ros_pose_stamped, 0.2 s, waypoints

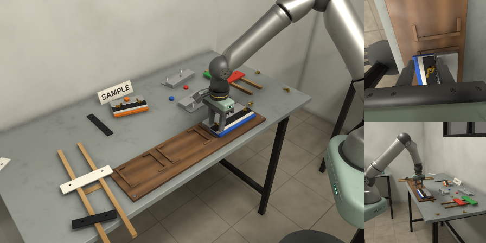R 514 -100 60, 0 0 -100, 73 -69 0, 42. Camera 481 813 768, 13 -78 -61, -99 -17 0
pose: {position: {x: 0.5139, y: -0.0995, z: 0.0602}, orientation: {x: 0.918, y: 0.397, z: -0.001, w: 0.001}}
gripper: {position: 0.0418}

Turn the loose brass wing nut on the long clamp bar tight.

pose: {position: {x: 0.5138, y: -0.1117, z: 0.0602}, orientation: {x: 0.980, y: 0.201, z: 0.003, w: 0.002}}
